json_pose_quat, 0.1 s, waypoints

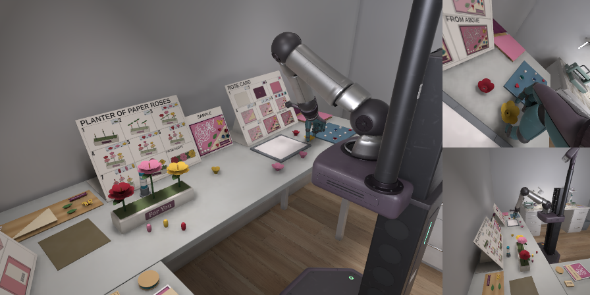R 443 -332 24, 0 -2 -100, 12 -99 2, 33, tips 14 14 124, 15 80 125, 6 44 74, -10 40 66, -21 39 59. Base. Camera -281 906 645, 67 -60 -44, -68 -74 -2
{"arm": {"position": [0.443, -0.332, 0.024], "rotation": [0.009, 0.998, 0.058, -0.002], "gripper": 0.033, "thumb": [0.014, 0.014, 0.124], "index": [0.015, 0.080, 0.125], "middle": [0.006, 0.044, 0.074], "ring": [-0.010, 0.040, 0.066], "little": [-0.021, 0.039, 0.059]}, "base": [0.000, 0.000, 0.000]}

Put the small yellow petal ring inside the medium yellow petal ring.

{"arm": {"position": [0.444, -0.331, 0.024], "rotation": [0.011, 0.998, 0.062, -0.001], "gripper": 0.026, "thumb": [0.014, 0.019, 0.124], "index": [0.015, 0.075, 0.125], "middle": [0.007, 0.043, 0.073], "ring": [-0.010, 0.040, 0.065], "little": [-0.022, 0.039, 0.059]}, "base": [0.000, -0.001, 0.000]}
